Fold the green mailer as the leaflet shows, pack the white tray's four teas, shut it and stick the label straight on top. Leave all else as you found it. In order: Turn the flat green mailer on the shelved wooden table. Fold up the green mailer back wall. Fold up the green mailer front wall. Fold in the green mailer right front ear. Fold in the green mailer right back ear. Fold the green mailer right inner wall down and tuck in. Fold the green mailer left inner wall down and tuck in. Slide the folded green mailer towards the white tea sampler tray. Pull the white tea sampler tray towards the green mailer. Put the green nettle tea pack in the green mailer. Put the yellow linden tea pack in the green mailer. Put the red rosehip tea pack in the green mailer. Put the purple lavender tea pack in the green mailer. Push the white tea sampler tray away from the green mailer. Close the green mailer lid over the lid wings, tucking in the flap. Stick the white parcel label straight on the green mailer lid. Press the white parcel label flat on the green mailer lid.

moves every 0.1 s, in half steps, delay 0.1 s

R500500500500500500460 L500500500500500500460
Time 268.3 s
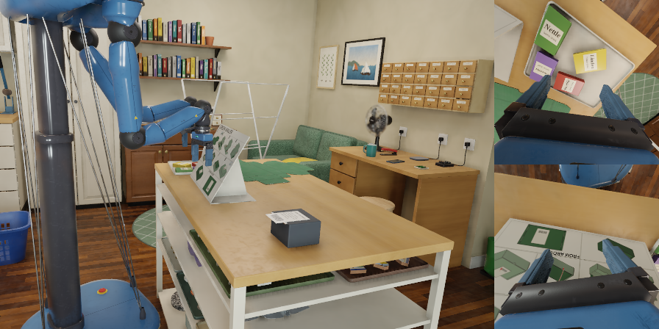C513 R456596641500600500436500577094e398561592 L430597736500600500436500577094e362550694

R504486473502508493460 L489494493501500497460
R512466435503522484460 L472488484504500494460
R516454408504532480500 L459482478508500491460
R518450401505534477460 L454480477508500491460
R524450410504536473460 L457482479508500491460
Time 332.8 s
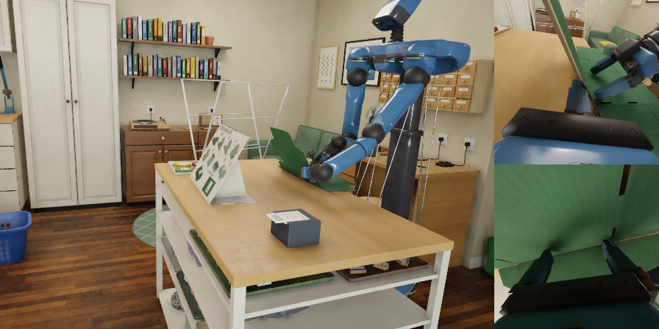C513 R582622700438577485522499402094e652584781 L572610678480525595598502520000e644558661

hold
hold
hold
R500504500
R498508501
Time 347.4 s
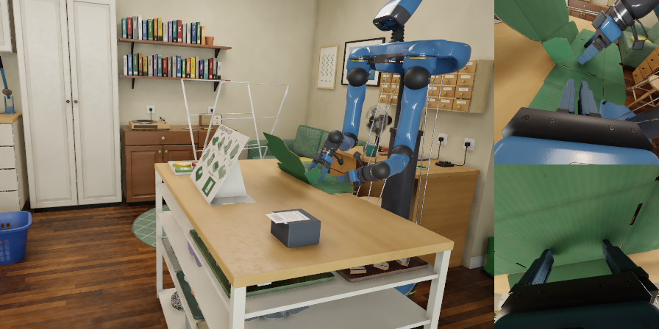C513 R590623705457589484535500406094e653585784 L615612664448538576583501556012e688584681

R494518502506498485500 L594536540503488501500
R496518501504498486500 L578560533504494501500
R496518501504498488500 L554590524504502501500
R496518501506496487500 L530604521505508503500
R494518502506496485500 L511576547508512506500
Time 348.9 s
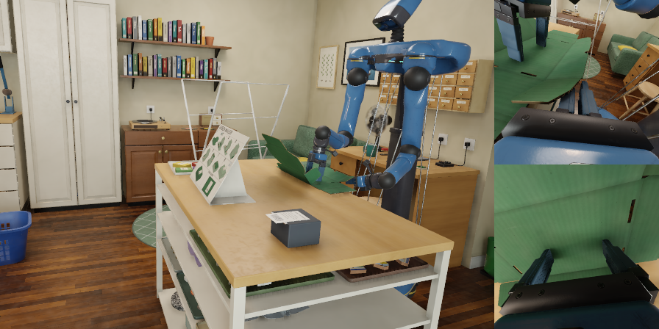C513 R590623705486599494537500407094e642581772 L632620698453526584587500549013e709585708

L469448489503506501500
L459456484
L454468482
L449476479
L447484480
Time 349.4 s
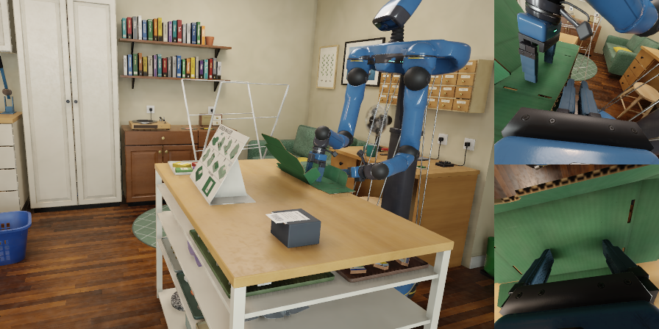C513 R589624705485599494536500407094e643581772 L622610694455525586589500546012e703586700

L454494482
L461504484
L464508487
L468510487
L480508492
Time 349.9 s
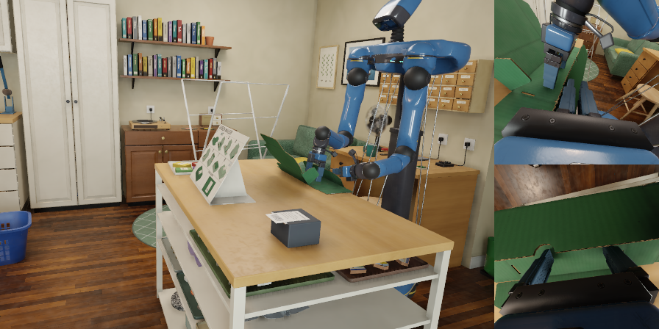C513 R589624705485599494537500407094e643581773 L613610690455524586589500546012e697586694

L497504499
L527496510
L555494519
L565506525498500501500
L559518520497500503500
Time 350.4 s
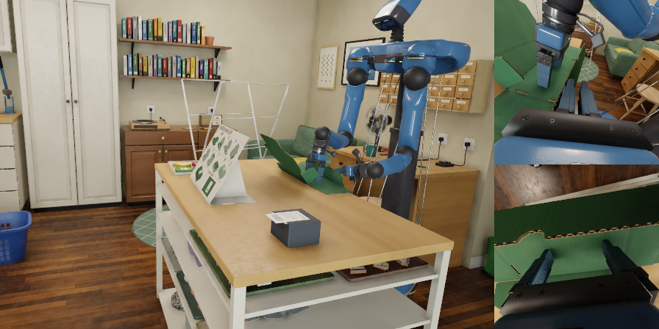C513 R589624705485599494537500407094e643581773 L619609692455524586588501547012e700586697

L544524500489502510500
L527524480480502517500
L521524474479502520500
L521524474480502522500
L520524472478502522500
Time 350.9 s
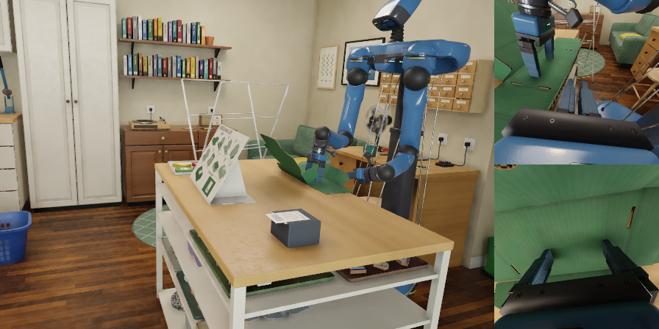C513 R589624705485599494537500407094e643581773 L629615690452530582587520544012e706585704

L519520475479502518500
L510512486489500510500
L503504497497500503500
hold
hold
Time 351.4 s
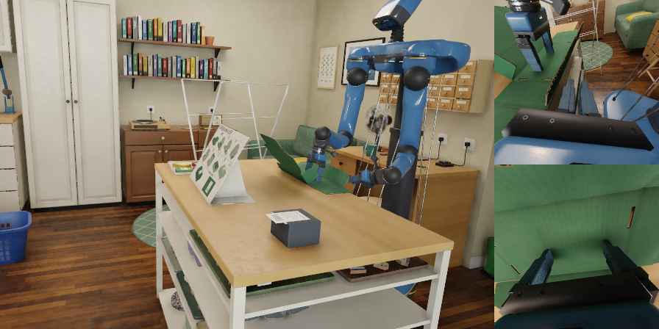C513 R589624705485599494537500407094e643581773 L633619686448534579585535540012e705585706

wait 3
L499498498
hold
hold
R503514503
R506514504499498498500 L501502504500498500500
R508516506499496498500 L504502505
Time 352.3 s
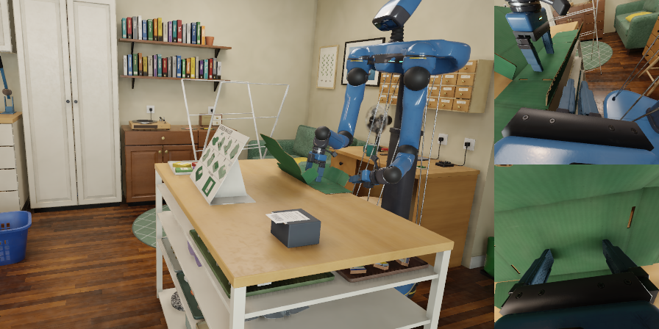C513 R589624705485599494537500407094e643581773 L633619686448534578584535541012e706585706

R510516505501496497500 L506500506500498500500
R511516507501496497500 L506498506
R513518506501494497500 L506500506504502499500
R511518507 L506500504504506499500
L503500503502504499500
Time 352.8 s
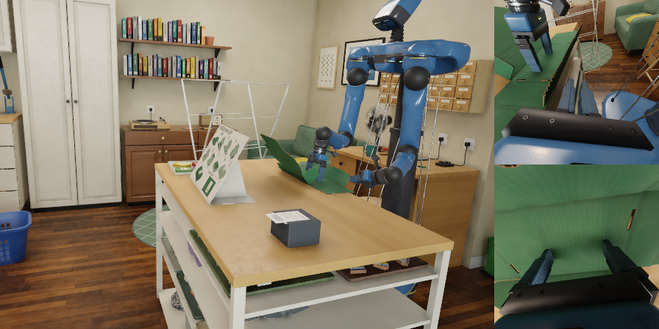C513 R590624705485599493540500408094e644582774 L635619688449533580585534541012e706585707

R508518504501498497500
hold
hold
L490496495499502498540
L480494492499504496540
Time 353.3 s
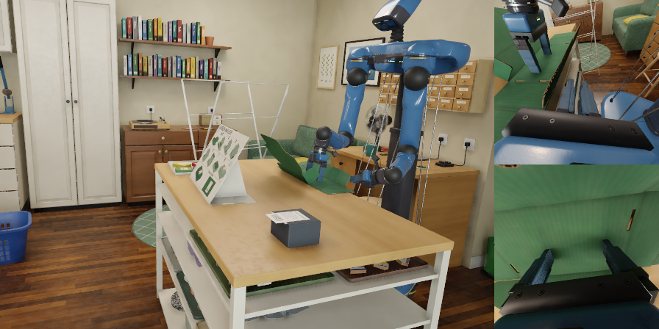C513 R590624705484599493540500408094e644582774 L634618688450533580586533540012e706585706

L478492491499504496540
L478492492497504497540
L478492492497504497540
L478492491497504497530
L478492491
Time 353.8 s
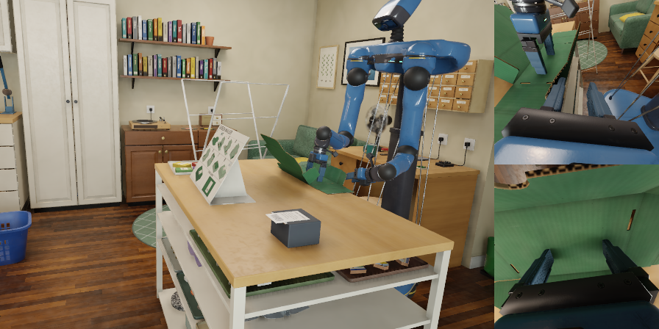C513 R591624705484599493540500408094e644582774 L629616686454536581588531536050e703586702

L476490491499502498500
L475490494499504496500
L475492500499504496500
L476494523502504499500
L475496546505502503500
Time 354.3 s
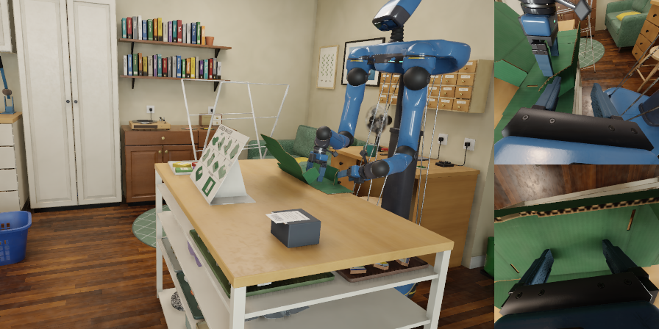C513 R591624705485599493540500408094e644582774 L622614686459538583590529532058e700586696

L475500559508502504500
L479500558507502502500
L489500535504502501500
L497500509503500501500
hold
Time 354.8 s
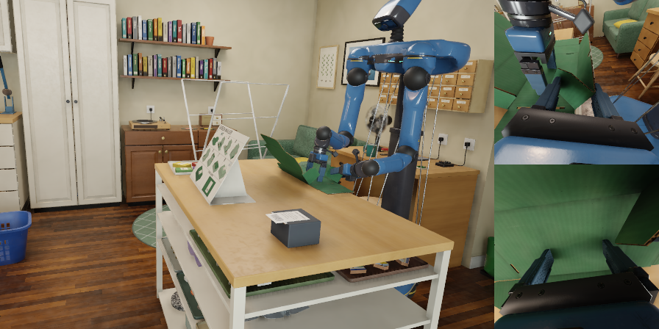C513 R591624705485599493540500409094e644582774 L617614697459533585590529532058e702586698

hold
L500500500500500500460
L500500500500500500460
L498502501500500500460
hold
L500500500500502500460
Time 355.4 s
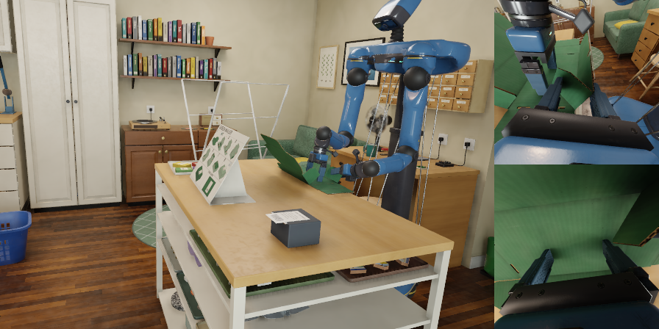C513 R591624705485599493540500409094e644582774 L617614697459533585590529532038e702586698

L499500498500502500469
hold
hold
hold
hold
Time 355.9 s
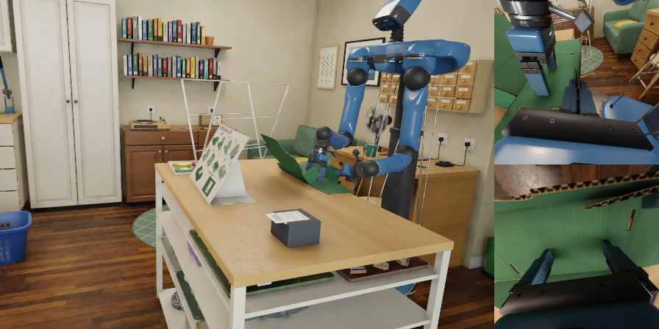C513 R591624705484599493540500409094e644582774 L617614697459533585590529532008e702586698

L500500500500500500497
L500502500
hold
hold
R506518504501498497460 L499502498499504498540
R506518504501498497460 L499502498499504498540
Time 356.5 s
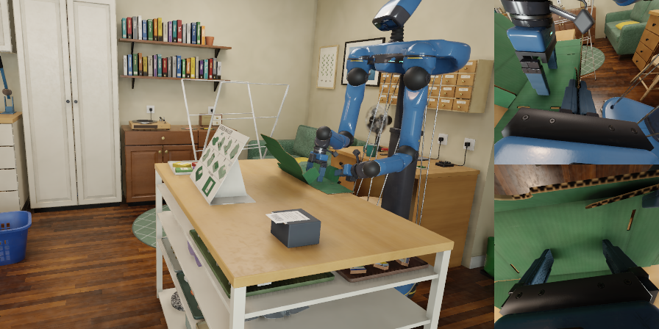C513 R591624705484599493540500408094e644582774 L617614697458532585589529534007e703586699

R506518504501498497460 L500502500497504499540
R505518503501500497460 L500502500498504501540
R503518501501500497460 L498502501498504501540
R501518502501500497460 L497500499499502498540
R501518502499500498461 L497500499499502498540
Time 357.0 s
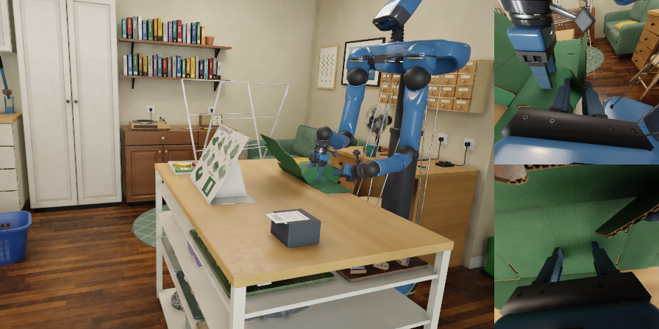C513 R591624705485599493541500409046e644582774 L618614697459533585590529532040e702586698

L497500499500502500540
L497502499500500500540
L497502499500500500540
L499500498500500500530
hold
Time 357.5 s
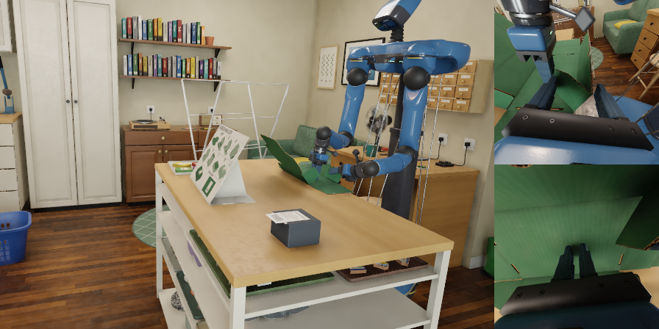C513 R591624706486599493541500409015e644582774 L617614698459533585590529532079e702586698

hold
hold
R501502502499502498500 L501500485499498503500
R498470507498506494500 L511496456498494507500
R492448522492514488500 L519492437495492510500
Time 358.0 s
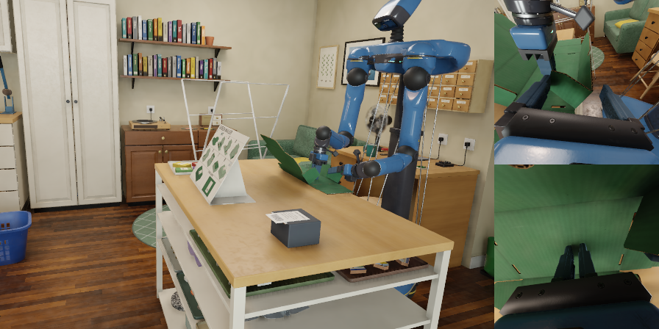C513 R591623706487599494540499408014e644582774 L618614695458533584589531533094e702586698

R487456542484530478500 L518488435491496510500
R484476558480540471500 L506484449480504511500
R482484561479542469500 L483478470465514516500
R480484559480542467500 L467472484455522517500
R480484559480542467500 L463470489451524517500
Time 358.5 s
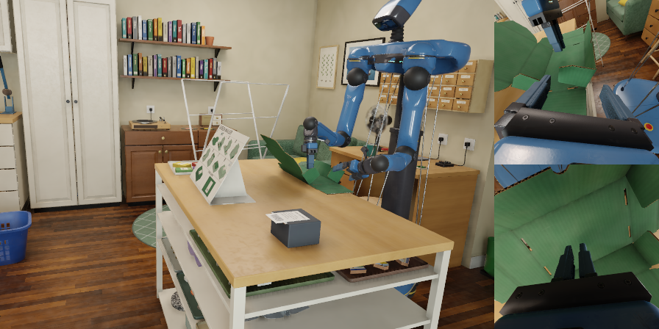C513 R587614721509597476501476403014e641583782 L617608681458547577585550516094e697586694

R481486557479542469500 L464470487449524517500
R485488556481544468500 L464468487449522517500
R487488555480544467500 L463468489449520517500
R490490552478542467500 L463468489448520515500
R492494551479542469500 L461472496450522515500
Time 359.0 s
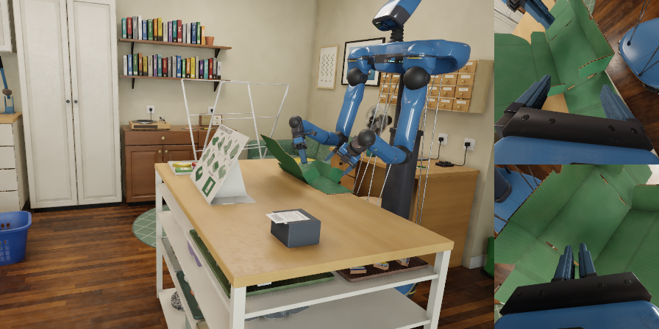C513 R582610736523584451453465419014e641584790 L607600678463575555575559470094e689585689

R492496551481542468500 L460478507454528513500
R493496549480542467500 L461486530454532509500
R491496549479542469500 L462500561453530503500
R492496551479542469500 L461510585449528500500
R492496551479542469500 L461516597449528500500
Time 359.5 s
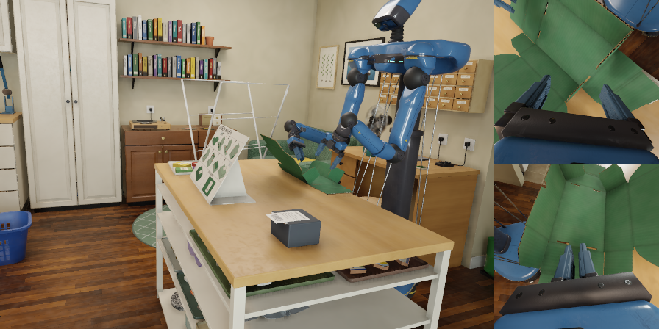C513 R580609751520565426416473453014e646585796 L596598690469592525557539427094e681584691

R501500554479540469500 L462520599451528499500
R521506563478538473500 L465530596455526498500
R547514564480528485500 L470546582463522498500
R574524557486512503500 L478566560477516495500
R582534542498500513500 L487576536491510492500
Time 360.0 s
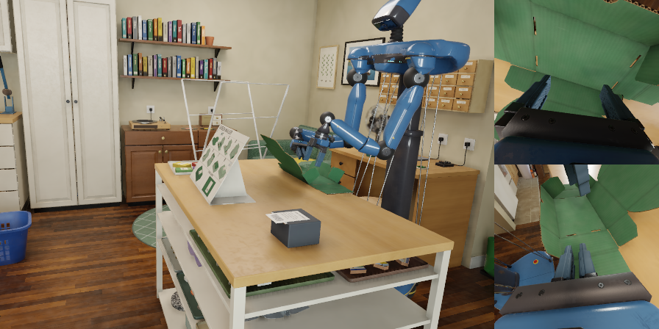C513 R589611768507546412403483484014e661586795 L586609714475597495539505408094e674582701

R570544525510494511500 L494570519497506492500
R554542503511486509500 L497556509501504491500
R544524475498480507500 L497540503501504489500
R535510452481478506500 L498530501499504490500
R523500442469482508500 L500524500500502494500
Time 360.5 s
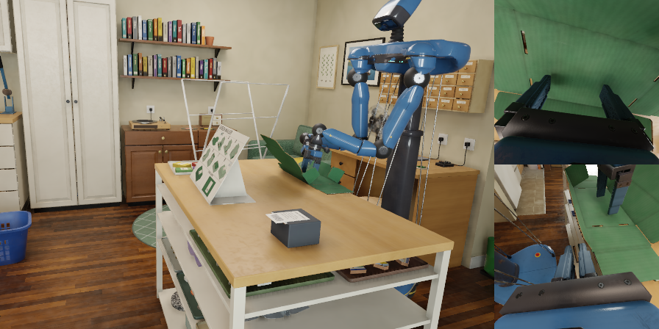C513 R603619767512547413407475474014e670585792 L585623716483598494534500406094e672581702

R513496451469490508500 L502520499
R505496477482496504500 L501516497499500498500
hold
R499502496
hold
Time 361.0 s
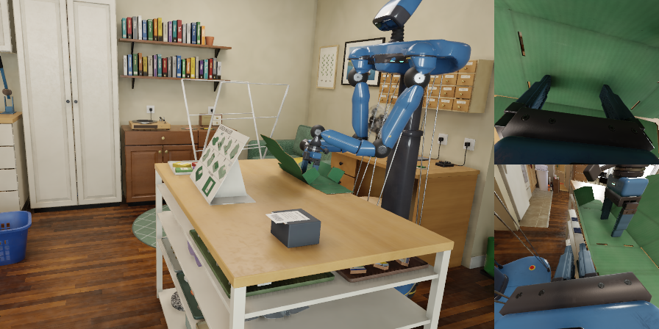C513 R605619759516532407410466473014e671585793 L585624717485599494534500406094e670581702

R494500494502500499540 L502514499
R488494489504500499540
R482488485506498500540
R482486483508498499540
R483486480506500498540
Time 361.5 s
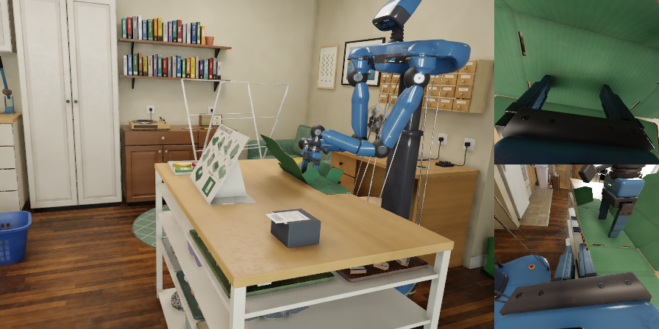C513 R602616758517535408410468471025e670585794 L585624716485599495533500406094e670581702

R482486479506500498533
R489488472
R500492456497498499500
R511496444493498498500
R517500437491498499500
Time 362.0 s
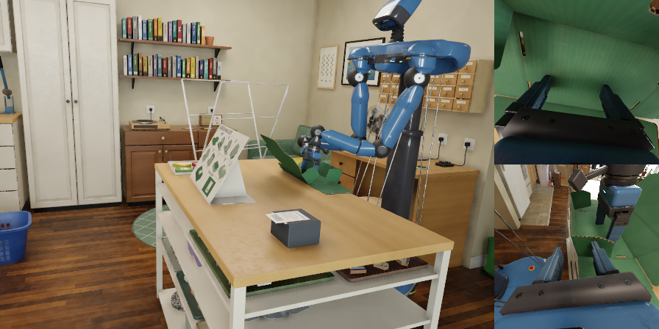C513 R601614749518536409410469470058e669585795 L585624716485599494533500406094e670581702

R515500451493498498500
R505500477
R498500494
hold
hold
hold
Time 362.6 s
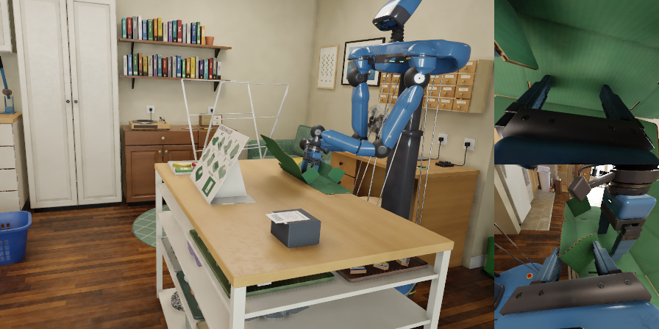C513 R604614740519532407410469470058e671585796 L585624716485599494533500406094e670581702

hold
hold
R496502501
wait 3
R497500499500500500460
R499500498500500500460
R500500500500500500460
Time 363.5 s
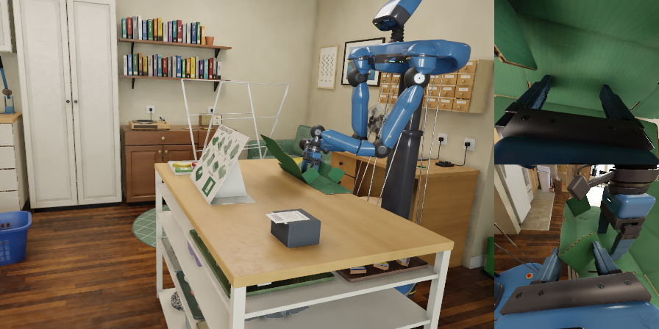C513 R603614740519532407410469470057e671585796 L585624716485599494533500406094e670581702

R498502501500500500460
R497502499500500500490
R497500499499500498490
R497500499499500498491
R497500499500500500493
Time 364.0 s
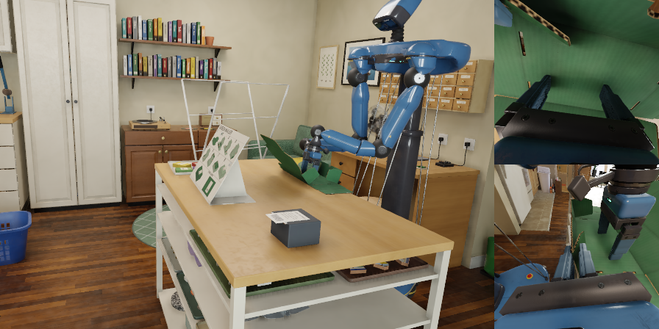C513 R604614740519532407410469471019e671585796 L585624716485599494533500406094e670581702

hold
hold
R498500501500498500497
hold
hold
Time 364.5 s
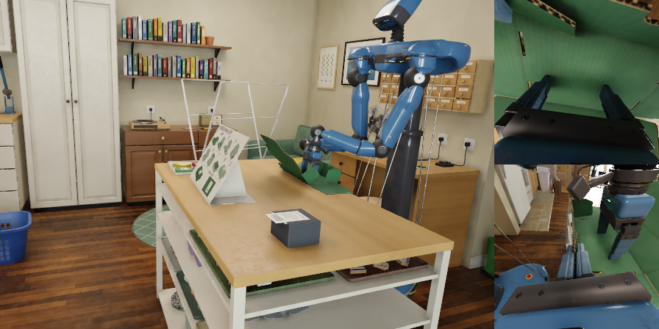C513 R603614740519532407410469471008e671585796 L585624717485599494533500406094e670581702

R500502500502498499500
hold
hold
hold
hold
R500502500502496499507
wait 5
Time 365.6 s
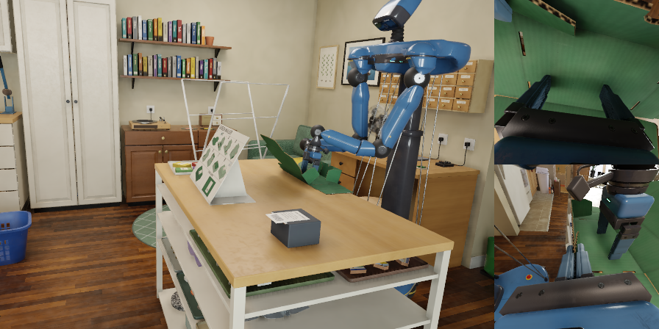C513 R604614740518531407409469472007e672585796 L585624717485599494534500406094e670581702

hold
hold
R493500511
R486496534503502501500
R479494551
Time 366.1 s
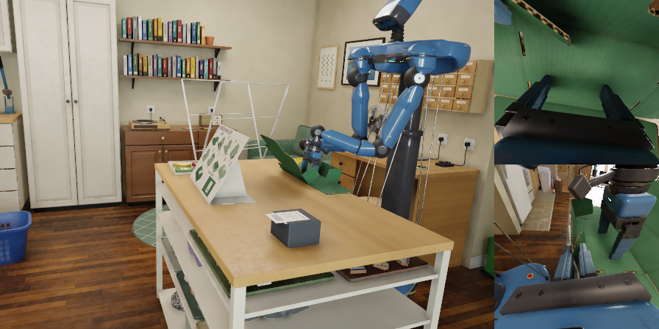C513 R603614742519532407410469470015e671585796 L585624717485599494534500406094e670581703

R477494558504502501500
R462494557506508494500
R432490548506522481500
R405490538508532472500
R391492528508534468500
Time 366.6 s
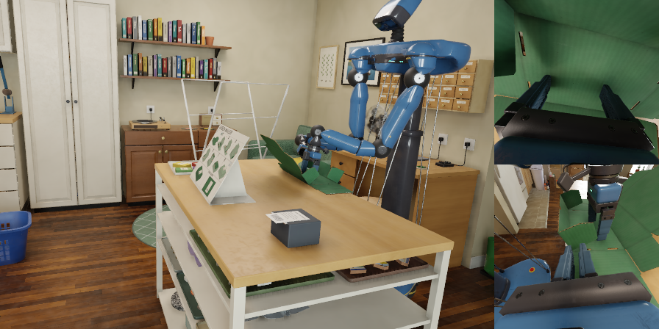C513 R591612757511536407404479481014e660586796 L585624717485599494534500406094e670581703

R386496513510528467500
R384500495511518471500
R386504481513510475500
R389506476513506477500
R399516475511504477500
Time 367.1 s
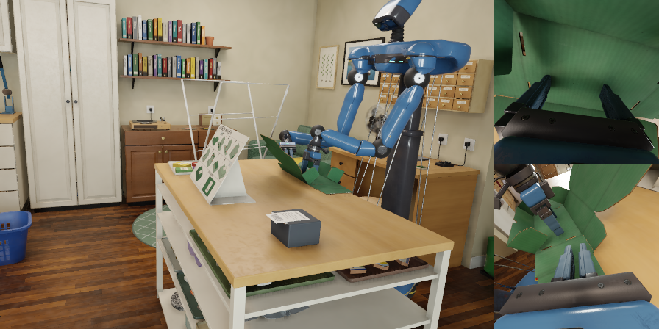C513 R559611757505543410400507498014e632582799 L585624717485599494534500406094e670581703

R418534475509502478500
R443540468508500480500
R473532456505496484500
R497520448504492486500
R513510445503490489500
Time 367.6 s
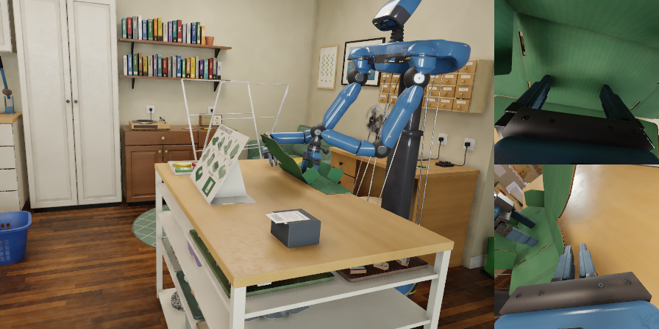C513 R544618749514547413403525498014e614574797 L585624717485599494534500406094e670581702

R516504454502492493500
R509502476
R504502492499500498500
hold
hold
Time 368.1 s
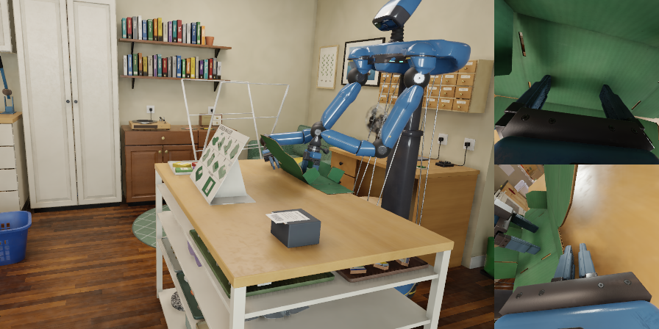C513 R546619740521547415405531494014e611572794 L585624717485599494534500406094e670581702

R511498494497496499540
R519490494493492498540
R523488494492492496540
R525488494492492494540
R525488492490490495540
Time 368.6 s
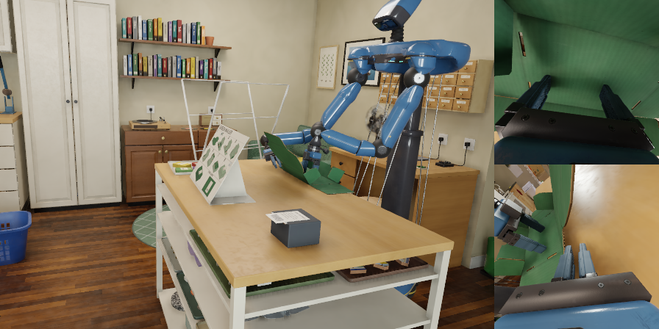C513 R549617741526544414406532488015e611573794 L585624716485599494534500406094e670581702

R525488492491490497529
R525484492492490496500
R524484490492490494500
R523490473490492495500
R521496455491494497500
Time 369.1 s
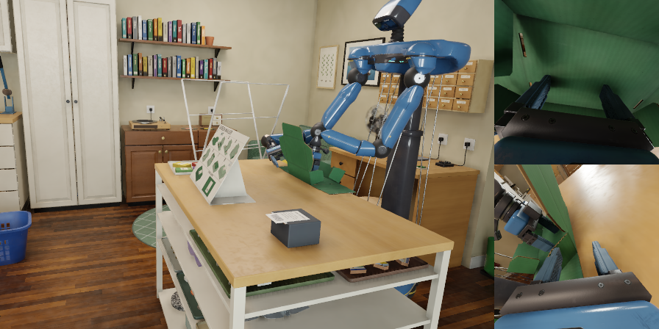C513 R557613738537535414410535476059e612573793 L585624717485599494534500406094e670581702

R521500444491494499500
R518502446493494498500
R510502467
hold
hold
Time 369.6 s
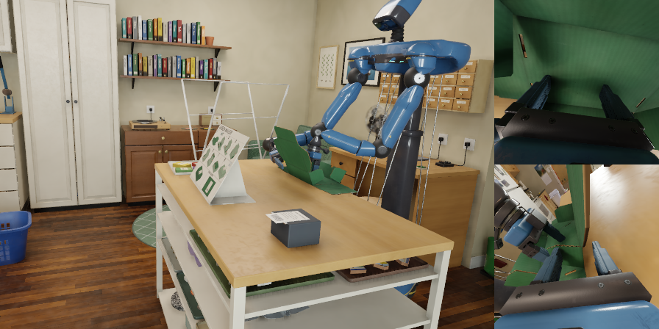C513 R561612728541529414411535469058e613573789 L585624716485599494534500406093e671581702

R502502493500502500460
R502502493500502500460
R502502493500502500460
R499504492502502499460
R499508492502502499460
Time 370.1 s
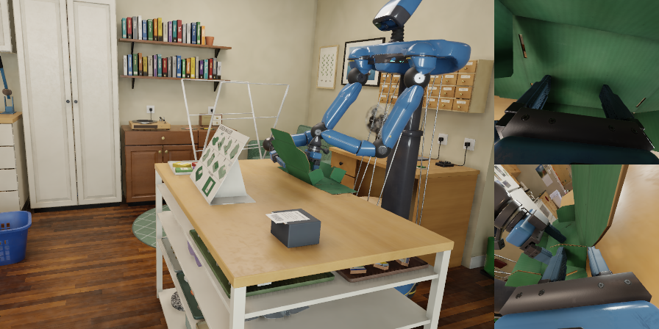C513 R561612728542528414412534469035e612573789 L585624716485599495534500406093e670581702

R501506491502502499500
hold
hold
hold
hold
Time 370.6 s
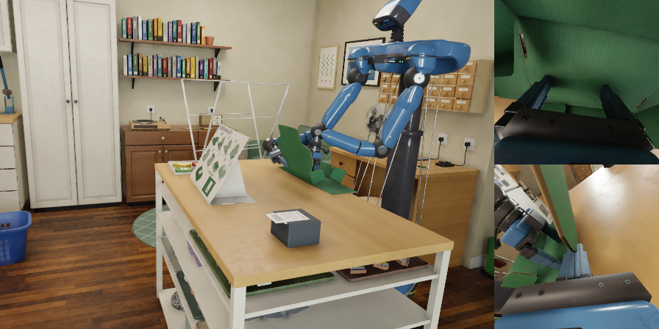C513 R561612727541529413411534469005e612573789 L586624717486599495533500406094e670581702

hold
hold
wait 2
R509500495498500507500 L499476496499496504460
R516498492494496519500 L501438491500492506460
R515498495494496525500 L515414476506474511460
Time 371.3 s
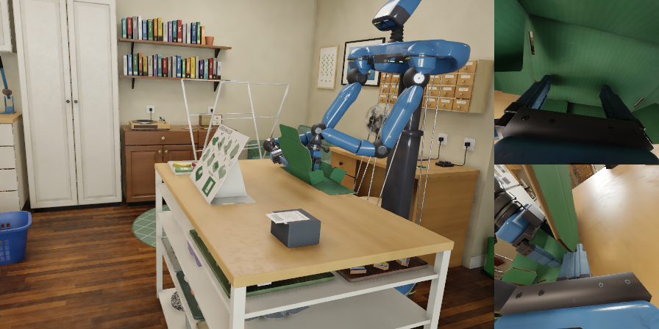C513 R563612726541529413410527466004e615575789 L585618716484599495535501406094e670581702

R514498497492496526500 L528410459511454515500
R513498500492498526500 L535418452514446516460
R513500502492500526500 L534428451516444516473
R507500502495500516500 L531450454519444513500
R501500502 L526472459521444512500
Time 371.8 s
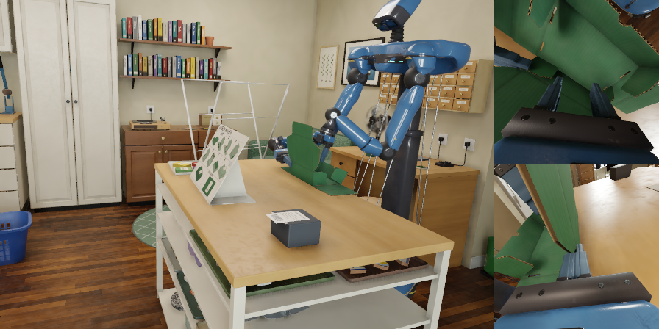C513 R566612726536531412407504464004e622578790 L594597704471596497574520436052e678583698

L523486463517442507500
L524494465515442499500
L525498466515442499500
L523500467518444502500
L522500465516444505500
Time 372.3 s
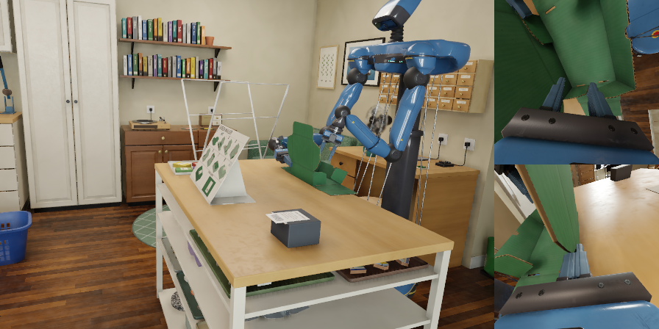C513 R566612726536531412407504464004e622578790 L601595694469595497595530488044e684585696

L524502465513442506500
L523510467513444500500
L520520470515450493500
L511514484511470494500
hold
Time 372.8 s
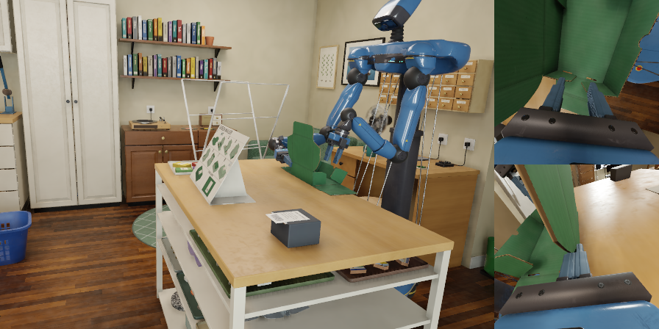C513 R566612726536531412407504464003e622578790 L606598686472596495589528535044e689585695

L500500500
hold
L500500500
hold
R502500499
L503500501
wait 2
L500500500
hold
